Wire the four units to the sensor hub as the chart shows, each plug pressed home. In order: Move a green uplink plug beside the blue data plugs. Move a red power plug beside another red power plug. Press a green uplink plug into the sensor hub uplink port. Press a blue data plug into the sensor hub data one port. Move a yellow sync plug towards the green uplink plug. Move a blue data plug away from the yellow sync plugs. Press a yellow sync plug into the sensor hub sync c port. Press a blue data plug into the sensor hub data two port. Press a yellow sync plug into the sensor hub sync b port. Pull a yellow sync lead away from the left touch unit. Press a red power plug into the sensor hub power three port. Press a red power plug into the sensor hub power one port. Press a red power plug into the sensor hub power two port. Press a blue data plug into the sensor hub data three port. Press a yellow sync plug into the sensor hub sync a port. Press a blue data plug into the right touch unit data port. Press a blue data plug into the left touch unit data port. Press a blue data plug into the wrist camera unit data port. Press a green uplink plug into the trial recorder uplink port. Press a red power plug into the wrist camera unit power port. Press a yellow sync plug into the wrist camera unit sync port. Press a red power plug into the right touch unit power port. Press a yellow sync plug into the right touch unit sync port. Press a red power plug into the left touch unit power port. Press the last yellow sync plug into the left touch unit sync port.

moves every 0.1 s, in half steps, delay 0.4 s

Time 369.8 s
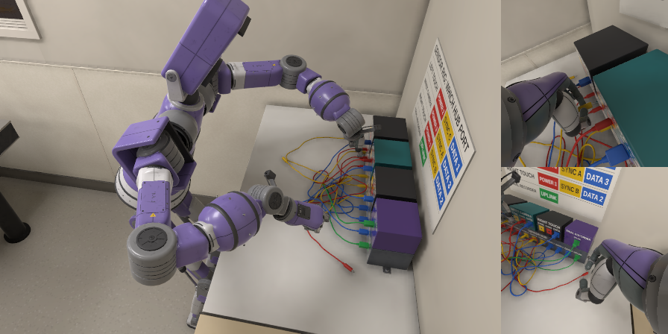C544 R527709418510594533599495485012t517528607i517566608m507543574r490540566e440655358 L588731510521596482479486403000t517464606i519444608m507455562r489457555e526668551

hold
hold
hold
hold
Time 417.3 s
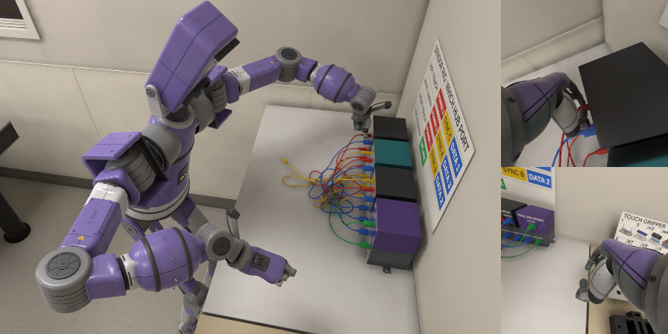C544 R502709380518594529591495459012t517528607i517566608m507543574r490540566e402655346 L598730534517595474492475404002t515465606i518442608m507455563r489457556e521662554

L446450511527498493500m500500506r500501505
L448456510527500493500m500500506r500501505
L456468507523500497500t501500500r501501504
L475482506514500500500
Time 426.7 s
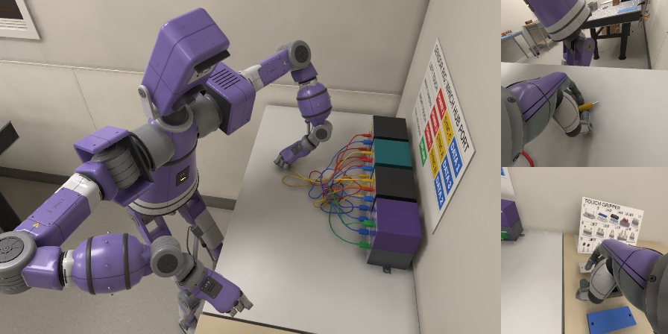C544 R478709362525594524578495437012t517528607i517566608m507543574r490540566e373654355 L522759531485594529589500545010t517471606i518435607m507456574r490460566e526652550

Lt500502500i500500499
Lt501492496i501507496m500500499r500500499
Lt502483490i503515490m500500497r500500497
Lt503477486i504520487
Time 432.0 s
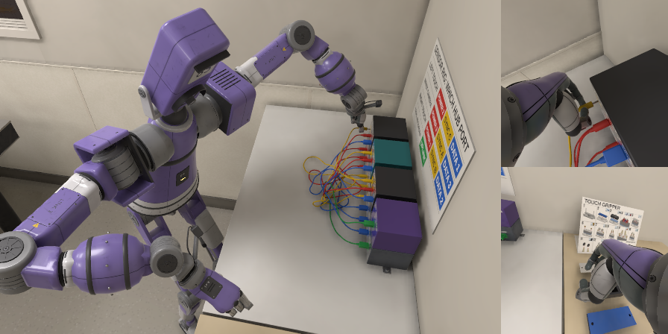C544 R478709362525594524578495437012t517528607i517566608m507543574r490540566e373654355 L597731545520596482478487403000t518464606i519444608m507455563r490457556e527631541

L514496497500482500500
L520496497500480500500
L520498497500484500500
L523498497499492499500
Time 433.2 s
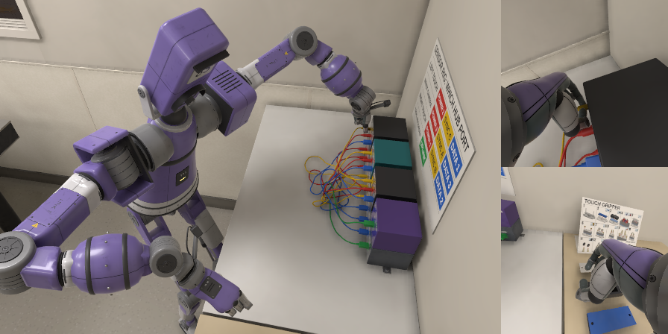C544 R478709362525594524578495437012t517528607i517566608m507543574r490540566e373654355 L601730544522596485492486401000t515463606i519444608m507455563r490457556e530636540

L497496500t499501500i499499500
L500496500t499502500i497498500
L496492501500500500500t500502499i499498499
L493484501501500499500t500502499i499498499
L483472503503500497500t501504500i499495500m500501504r500501503
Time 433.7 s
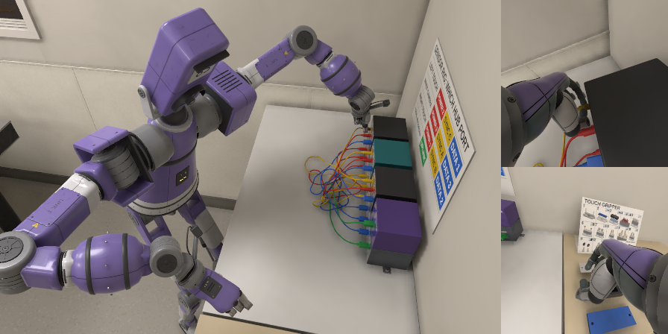C544 R478709363525594524578495437012t517528607i517566608m507543574r490540566e373654355 L600730544522596485492486401000t515464607i521443609m507455563r490457556e529635540

L472462506506500494500t502503500i499496500m500501506r500501505
L456452507511500494500m499500507r500501505
L446450511514498494500m499500506r500501506
L446456511516498496500t501500501m500500505r500501505
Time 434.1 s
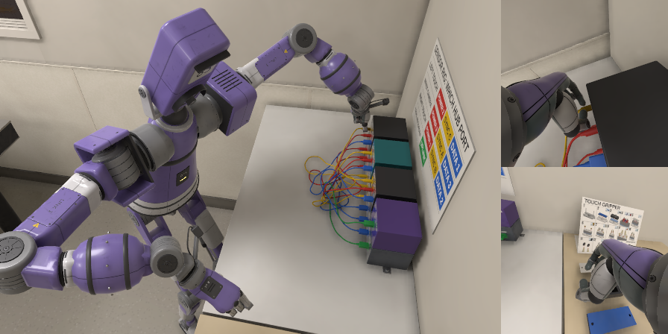C544 R478709362525594524578495437012t517528607i517566608m507543574r490540566e373654355 L600728544523596485492487401003t515467606i519441608m507455563r490457556e528633540

L455468509514500497500m500500502
L475484506m500500502
L492494503m500500502
hold
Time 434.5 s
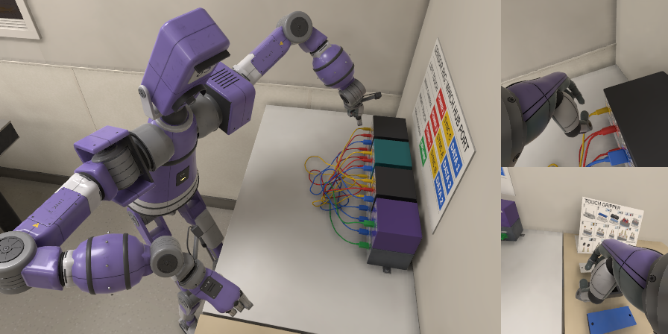C544 R478709362525594524578495437012t517528607i517566608m507543574r490540566e373654355 L592719546527596492491494401008t516470606i518437608m506456570r490459562e523621537

hold
L482496496501492499500t501502500i500497500
L462492490500484497500t500508500i499492500e490480484
L438486486500476497500t499513501i498487499e477476497
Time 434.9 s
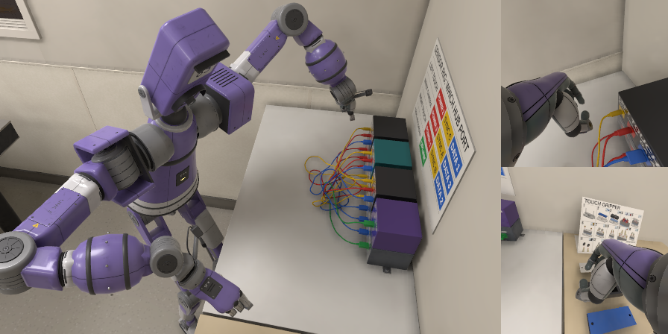C544 R478709362525594524578495437012t517528607i517566608m507543574r490540566e373654355 L586715548529596498491500400008t517470607i518437608m506456573r490460566e520615535

L421480480500474497500t498514505i498484506e465478516
L412476478500472497500t497514508i499488507e458484531
L409478478500472497500i499491508e458490537
L421482480500474497500e465496533
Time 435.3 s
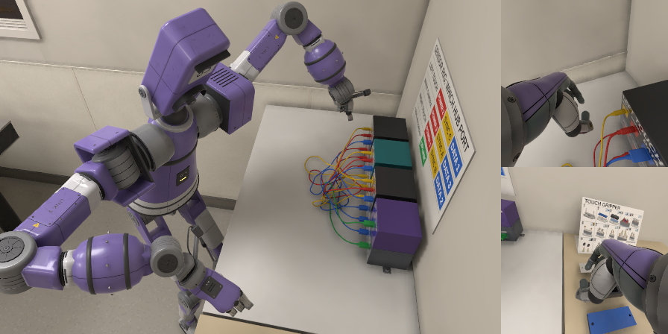C544 R478709363525594524578495437012t517528607i517566608m507543574r490540566e373654355 L582714547530596499497500400011t517472607i518434608m506456574r490460566e519613534

L435486483500478500500t500502501e472502528
L452490486500482500500e482508524
L467494490500486500500e487508518
L484496496e496504510
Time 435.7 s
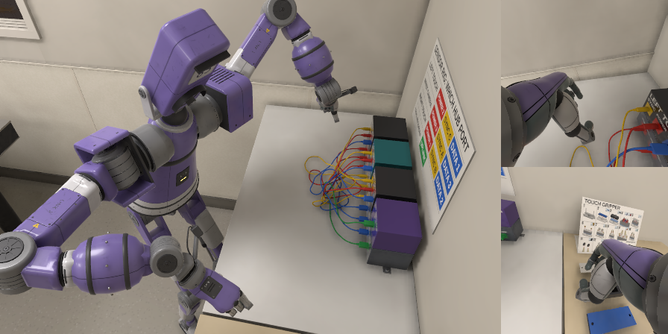C544 R478709363525594524578495437012t517528607i517566608m507543574r490540566e373654355 L562709543532595506519500402038t514489615i515416616m506456574r490460566e509609540

hold
hold
hold
hold
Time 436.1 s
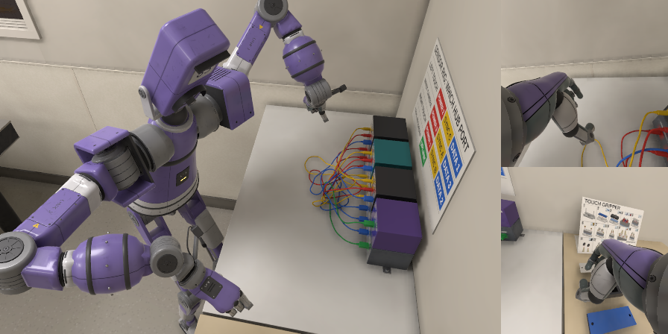C544 R478709362525594524578495437012t517528607i517566608m507543574r490540566e373654355 L554707541532594510529500404039t515490615i515415617m506456574r490460566e506610544

hold
hold
hold
hold
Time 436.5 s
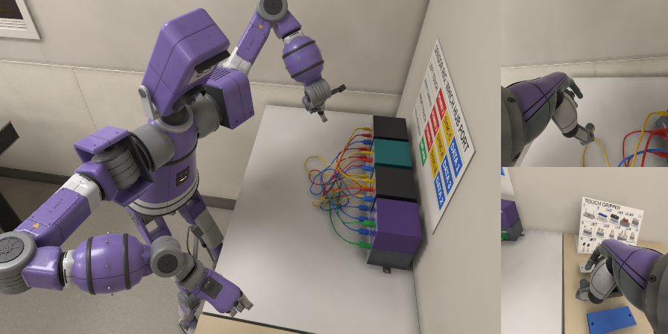C544 R478709362525594524578495437012t517528607i517566608m507543574r490540566e373654355 L553707541531594510530500405039t515490615i515415617m506456574r490460566e506610544

hold
hold
hold
hold
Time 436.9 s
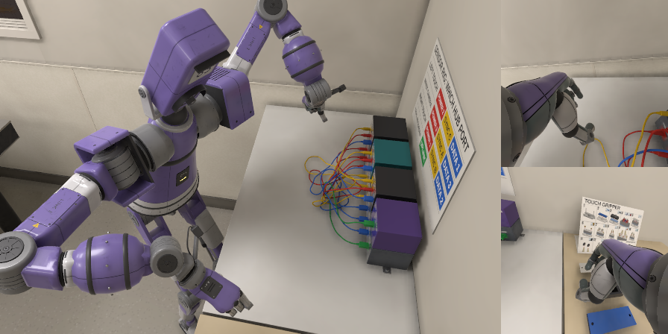C544 R478709362525594524578495437012t517528607i517566608m507543574r490540566e373654355 L553707541531594510530500405039t515490615i515415617m506456574r490460566e506610544

hold
hold
hold
hold
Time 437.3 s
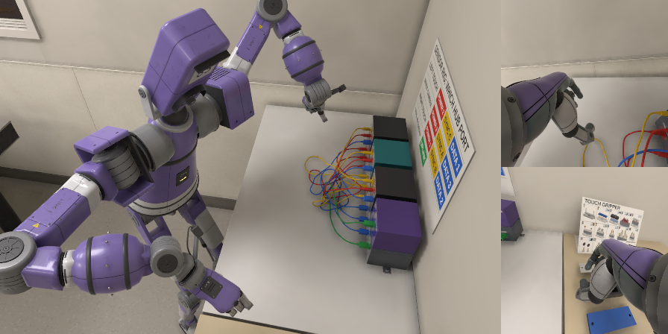C544 R478709362525594524578495437012t517528607i517566608m507543574r490540566e373654355 L553707541531594510530500405039t515490615i515415617m506456574r490460566e506610544

done
